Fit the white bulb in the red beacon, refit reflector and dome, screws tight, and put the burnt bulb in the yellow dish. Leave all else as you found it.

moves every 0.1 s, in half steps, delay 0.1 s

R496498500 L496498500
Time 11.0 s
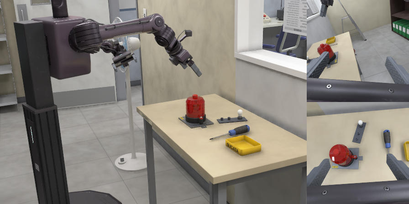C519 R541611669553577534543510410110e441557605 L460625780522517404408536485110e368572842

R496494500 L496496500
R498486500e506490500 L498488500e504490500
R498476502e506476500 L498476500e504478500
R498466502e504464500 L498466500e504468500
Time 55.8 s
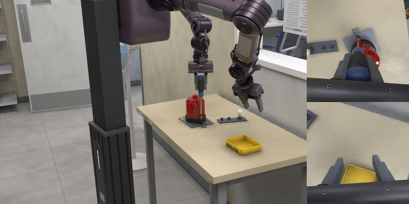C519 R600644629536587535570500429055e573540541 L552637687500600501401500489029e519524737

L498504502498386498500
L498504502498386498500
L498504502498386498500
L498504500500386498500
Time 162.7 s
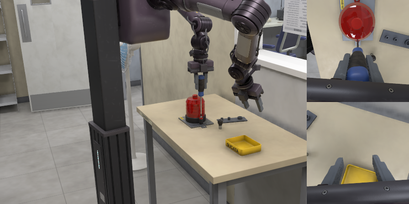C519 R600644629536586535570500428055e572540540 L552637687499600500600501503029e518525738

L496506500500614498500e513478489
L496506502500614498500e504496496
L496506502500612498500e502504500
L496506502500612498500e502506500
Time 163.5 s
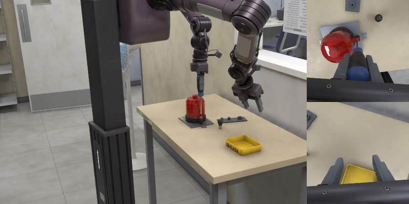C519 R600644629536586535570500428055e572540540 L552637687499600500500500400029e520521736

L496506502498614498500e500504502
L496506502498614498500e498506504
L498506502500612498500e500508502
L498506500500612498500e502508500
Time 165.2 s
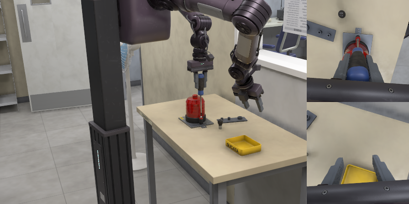C519 R600644629536586535570500428055e572540540 L551635687500600500410500456029e517526739

L498498500500388500500
L498500500500390500500
L498500500500390500500
L498498502500388500500
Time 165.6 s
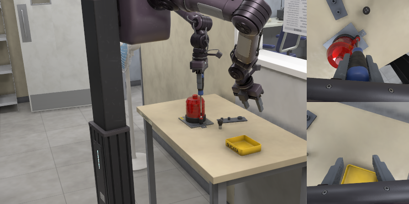C519 R600644629536586535570500428055e572540540 L552635687500600499474500404029e513533742

L498498502500388500500e492522501
L498500500500388500500
L498500500500388500500e498512498
L498498502500388500500e500504498
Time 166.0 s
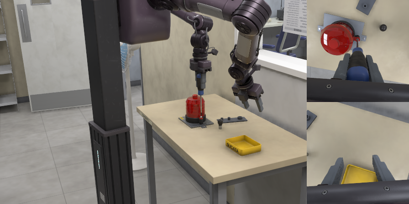C519 R600644629536586535570500428055e572540540 L552635687500600499565499424029e511539742

L498498502500390500500e500504498
L496500502500388500500e502500498
L496498502500388500500e502500498
L498496500500388500500e504496498
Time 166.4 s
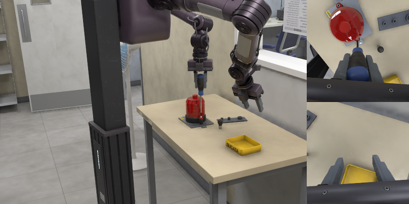C519 R600644629536586535570500428055e572540540 L552635688500600500599500488029e510539743

L496498502500388500500
L496498502500388500500e500498500
L496500502498388500500e502496498
L498498500498390500500e504494498
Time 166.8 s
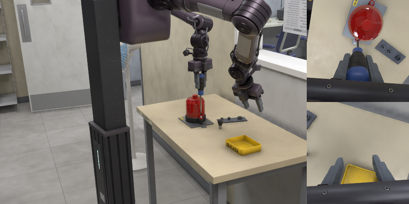C519 R600644629536586535570500428055e572540540 L552635688500600500574500567029e510540743

L496500500500396500500
L496506500500436500500e500510496
L496516502500478500500
hold
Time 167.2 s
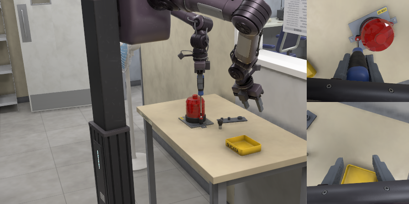C519 R600644629536586535570500428055e572540540 L552636688500600500512500599029e510541742

L496504502
hold
hold
L498504502500548500500
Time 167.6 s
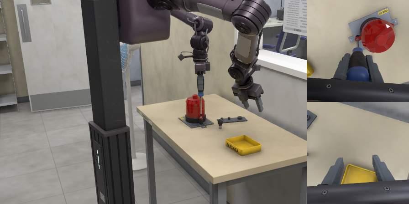C519 R600644629536586535570500428055e572540540 L552637688500600500512500599029e510541742

L498504502500596500500
L498504500500612500500e517472493
L496504500500614498500
L496504500500614498500
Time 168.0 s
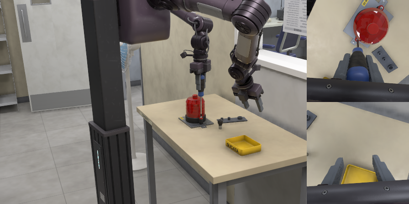C519 R600644629536586535570500428055e572540540 L552637688500600499578500563029e513535742

L498504500500614498500e519472487
L498504500500614498500
L498504500500614498500
L496504500500614498500e519468483
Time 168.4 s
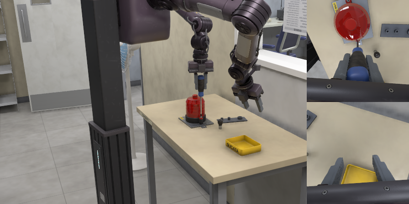C519 R600644629536586535570500428055e572540540 L552637687500600499598500482029e516529740

L496504500500614498500
L496504502500614498500
L498504502500614498500e513480489
L498504502500614498500e509490491
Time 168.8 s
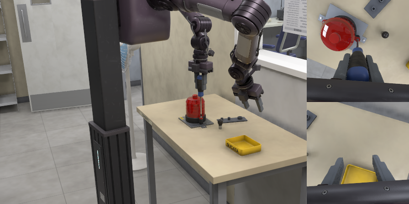C519 R600644629536586535570500428055e572540540 L552637687499600500560500420029e519523737

L496504500500614498500e504502498
L496504500500614498500e500504502
L496504502500614498500e502500498
L498504502498614498500e500504502
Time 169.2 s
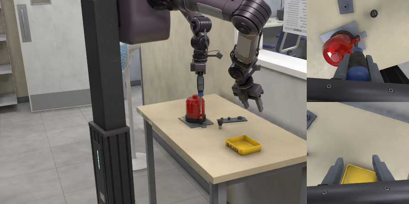C519 R600644629536586535570500428055e572540540 L551637687499600500468500405029e520521736

L498504502498614498500e500506502
L498504502500614498500e502502498
L496504500500614498500e500506504
L498504502498614498500e500504500
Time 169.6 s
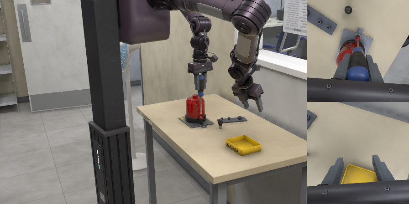C519 R600644629536586535570500428055e572540540 L551637687500600500408500462029e520521736

L498502502498606500500e498504504
L498496500500566498500
L496486500500516498500
L498486500500458500500
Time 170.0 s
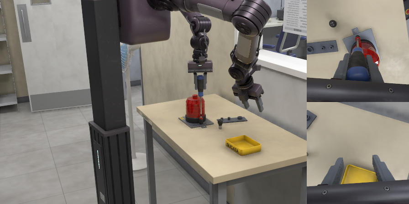C519 R600644629536586535570500428055e572540540 L552637687500600500401500511029e519521736

L496494500500410500500
L496498500500392500500
L498500502498390500500
L498500502500388500500
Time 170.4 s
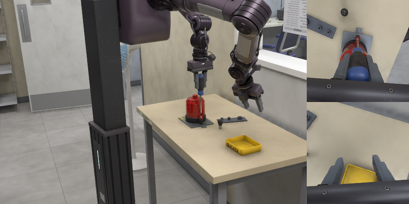C519 R600644629536586535570500428055e572540540 L551635687500600500421500439029e516527740

L498498500500388500500
L498498498500390500500
L498500500500388500500e494514504
L498500502500388500500
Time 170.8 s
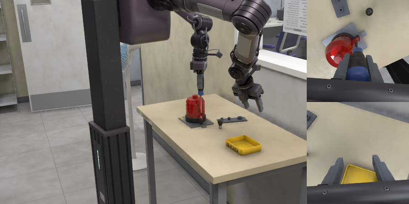C519 R600644629536586535570500428055e572540540 L552635687500600499484499401029e514533742

L498498502500390500500
L496498502500388500500
L498498502502388500500
L498500500500388500500e498512498
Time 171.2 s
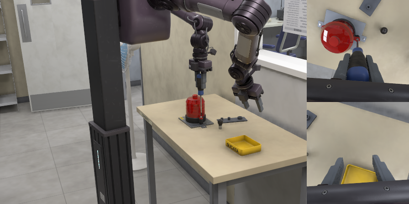C519 R600644629536586535570500428055e572540540 L552635688500600500572500431029e511539743

L498500500500390500500e502500498
L498498502500390500500e502498498
L496498502500388500500e500500500
L496498502500388500500e498502502
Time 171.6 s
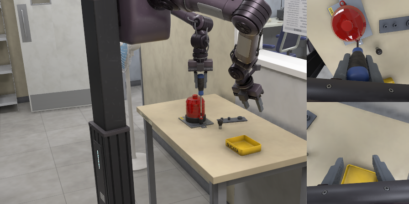C519 R600644629536586535570500428055e572540540 L552635688500600500600500498029e511539742

L496498502500388500500e502500498
L498498500500388500500e502500498
L498498500500388500500e502496500
L496498500500388500500
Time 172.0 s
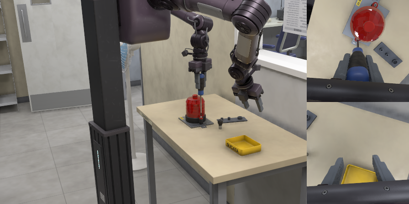C519 R600644629536586535570500428055e572540540 L552635688500600500567500575029e510540743

L496500500500396500500e502498500
L496508502500436500500
L498514502500478500500e504498496
hold
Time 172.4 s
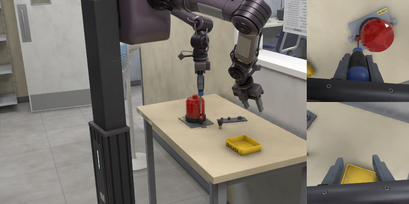C519 R600644629536586535570500428055e572540540 L552637688500600500512500599029e511540742

L496502502
hold
hold
L498504502500548500500
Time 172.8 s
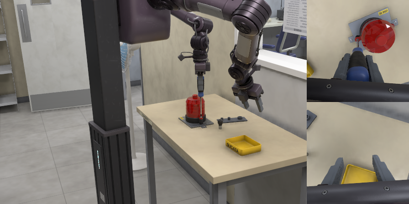C519 R600644629536586535570500428055e572540540 L552637688500600500512500599029e511539742

L498504502500596500500
L498504500500612500500e517472493
L498504500500614498500
L496504500500614498500e517468491
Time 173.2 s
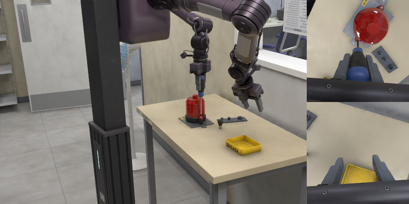C519 R600644629536586535570500428055e572540540 L552637688500600500571500570029e513535742

L496504500500612498500
L498504500500614498500
L498504500500614500500e519472483
L498504500500614498500
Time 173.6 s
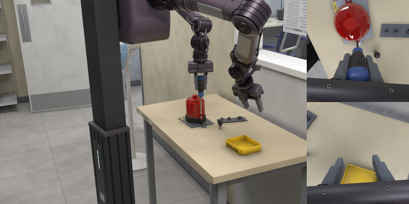C519 R600644629536586535570500428055e572540540 L552637688499600499598500482029e517527739

L496504500500614498500e518468479
L496504500500614498500e513482487
L496504500500614498500e506496496
Re502498502 L496504500500614498500e502504498
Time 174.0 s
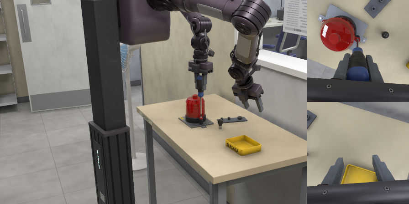C519 R600644629536586535570500428055e572540540 L552637687500600500550500414029e519522736

L498504502500612498500e502502500
L496504502500614498500e504498496
L496504502500614498500e502502500
L498504502500614498500e500506502
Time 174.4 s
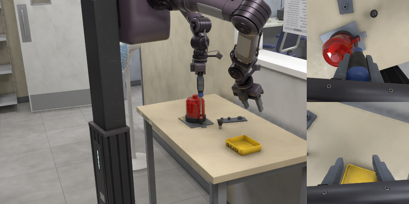C519 R600644629536586535570500428055e572540540 L551637687500600500478500402029e520521736

L498504502500614498500e502504500
L498504502500612498500e502504500
L498504502500614498500e502504500
L498504502500614498500e500504502
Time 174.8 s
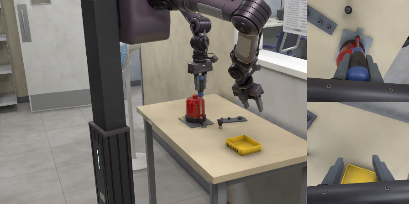C519 R600644629536586535570500428055e572540540 L551637687500600500408500462029e520522736

L498502502500606498500e500504502
L498496500500566500500e498504504
L498488500500516500500
L496488500500458498500
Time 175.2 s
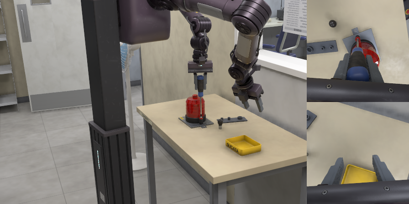C519 R600644629536586535570500428055e572540540 L552637688500600500401500510029e519522737

L496494500500412498500
L496498502498392500500
L498498500498388500500
L498500500500388500500
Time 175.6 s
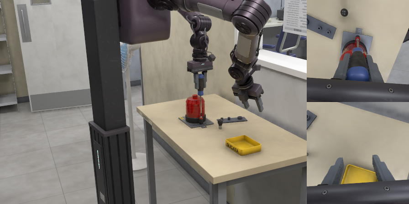C519 R600644629536586535570500428055e572540540 L551636687500600500415500447029e516526740

L498500500500390500500
L498498500500390500500e492524503
L498498500500388500500
L498498502500388500500e494522500
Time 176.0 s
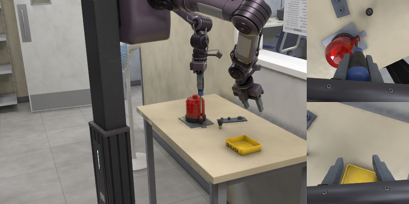C519 R600644629536586535570500428055e572540540 L552636687500600500495500400029e513535742

L498498502500388500500
L500498502500388500500
L498500502500388500500
L498500502500388500500e500502500
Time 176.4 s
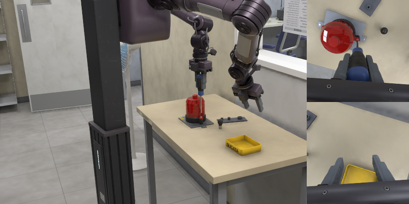C519 R600644629536586535570500428055e572540540 L552636688500600500573500431029e510541742

L496498500500390500500
L498498500500390500500e502500498
L496500502500388500500e500500500
L496498502500388500500e502494500
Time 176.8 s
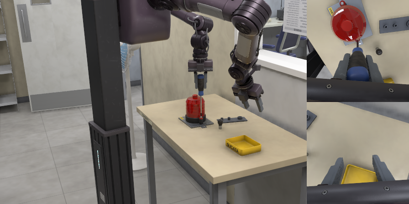C519 R600644629536586535570500428055e572540540 L552636688500600500600500499029e510540742

L496498500498388500500e500500500
L498498500498388500500e500502500
L496498502500388500500e502500498
L496498502500390500500e502498498
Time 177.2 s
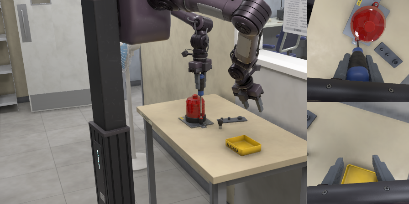C519 R600644629536586535570500428055e572540540 L552636688500600500558500582029e510540743

L496500500500398500500e502498498
L498508500500436500500
L498514502500478500500
L496510502
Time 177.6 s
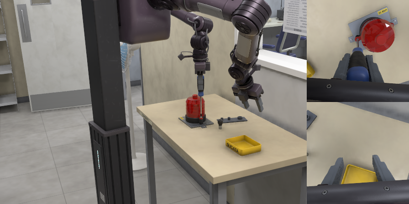C519 R600644629536586535570500428055e572540540 L552637688500600500512500599029e510540742

hold
hold
hold
L498504502500548500500
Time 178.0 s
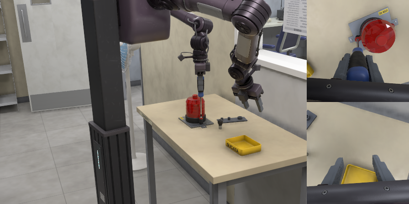C519 R600644629536586535570500428055e572540540 L552637688500600500512500599029e510541742

L498504502500596500500e514476495
L498504502500612500500
L496504500500612498500
L496504500500614498500e517470491
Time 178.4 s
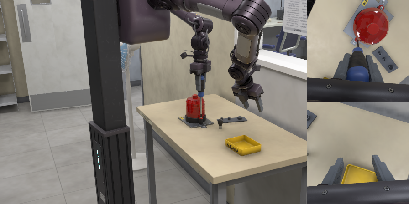C519 R600644629536586535570500428055e572540540 L552637688500600500578500563029e513535742

L498504500500614498500
L498504500500614498500
L498504500500614498500e519466485
L498504500500614498500
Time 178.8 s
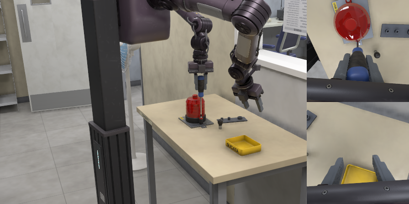C519 R600644629536586535570500428055e572540540 L552637687500600499600500493029e515530740

L498504500500614498500
L496504500500614498500
L496504502500614498500e511484491
L496504502500614498500e502500500
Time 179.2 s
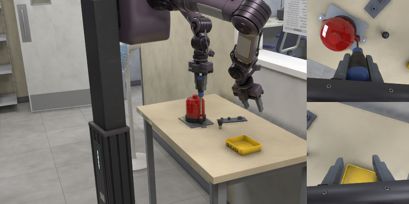C519 R600644629536586535570500428055e572540540 L552637687499600500560500420029e519523737

L496504502500614498500e502500500
L498504502500614498500e502502500
L498504502500614498500e500506502
L498504502500614498500e502502500
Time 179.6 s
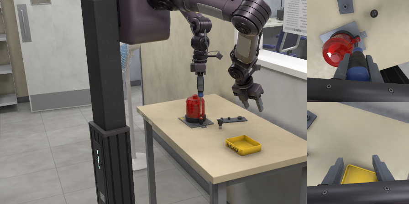C519 R599644629536586535570500428055e572540540 L551637687499600500469500405029e520522736

L496504502498614498500e500502502
L498504502498614498500e502502500
L496504500500614498500e502502500
L498504500500614498500e500506502
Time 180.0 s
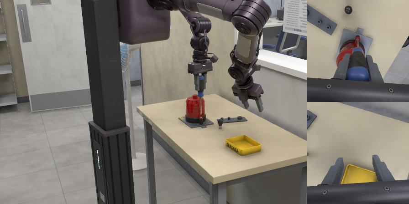C519 R600644629536586535570500428055e572540540 L551638687500600500408500462029e520522736

L498502500498606498500e500504502
L498496502498566500500
L498488500498518500500
L496488500500458498500
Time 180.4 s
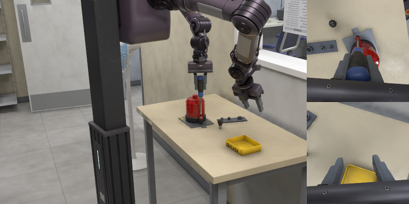C519 R600644629536586535570500428055e572540540 L552637688500600499400500510029e519521736

L496492500500410498500
L496498500500392500500
L498500502500390502500
L498500502500388500500
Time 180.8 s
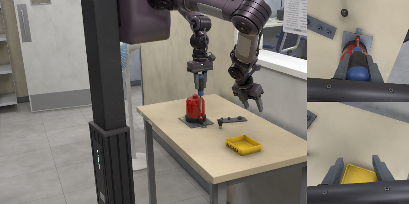C519 R600644629536586535570500428055e572540540 L551636687500600500421500439029e516527740

L498498500500388500500
L498498500500390500500
L498498500500388500500e494516504
L498500502500388500500
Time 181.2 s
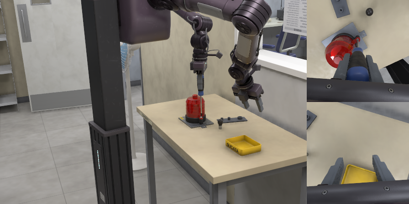C519 R600644629536586535570500428055e572540540 L552636687500600500495500400029e513533741

L498498500500388500500
L496500502500388500500e492524501
L498500502500390500500
L498498502500390500500
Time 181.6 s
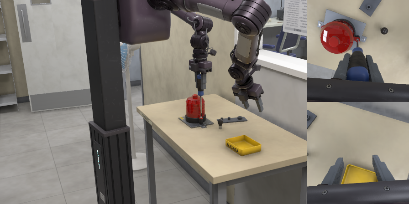C519 R600644629536586535570500428055e572540540 L552636687500600500572500431029e511539742

L498498502500388500500e498508498
L496498500500388500500e500500500
L498498500500388500500e502500498
L496500502500388500500e502500498
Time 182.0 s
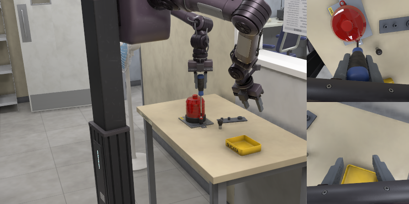C519 R600644629536586535570500428055e572540540 L552636688500600500600500509029e510540742

L498498502500388500500e502496500
L496498500498390500500e500500500
L496498500498390500500e498504500
L496498502500388500500e500500500
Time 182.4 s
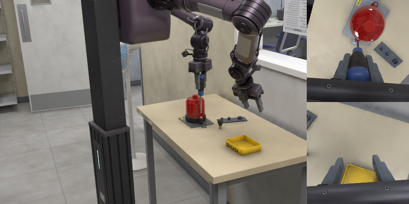C519 R600644629536586535570500428055e572540540 L552636688500600500559500581029e510540743

L496500502500396500500
L496508500500436500500
L496514502500478500500
L498510500
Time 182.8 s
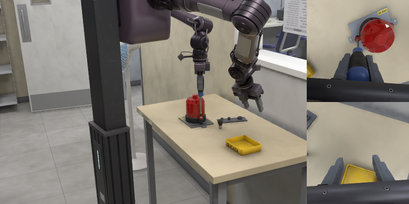C519 R600644629536586535570500428055e572540540 L552638688500600500512500599029e509543743

hold
L498504502500500500500
hold
L496504502500508500500
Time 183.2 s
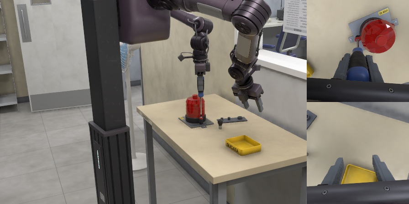C519 R600644629536586535570500428055e572540540 L552638688500600500512500599029e509543742

L496504500500548500500e510486497
L498504500500590500500
L498504500500610500500
L496504502500614498500e514470495
